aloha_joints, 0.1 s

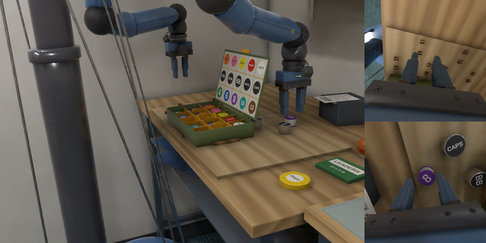R joints -17 25 49 0 -74 -74, 540 -73 61, 0 0 -100, -100 -1 0, 46. L joints 26 -16 112 0 -96 -112, 309 325 136, 0 0 -100, 100 6 0, 29. Torso joints 837. Base. Camera -80 -958 376, 27 91 -31, 95 -31 -6
[0.445, -0.284, 1.961, 0.000, -1.678, -1.956, 0.31, -0.299, 0.436, 0.854, 0.002, -1.292, -1.287, 0.49, 0.837, 0.000, 0.000, 0.000]

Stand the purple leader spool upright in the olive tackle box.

[0.445, -0.284, 1.961, 0.000, -1.678, -1.956, 0.31, -0.299, 0.444, 0.803, 0.003, -1.248, -1.287, 0.49, 0.837, 0.000, 0.000, 0.000]
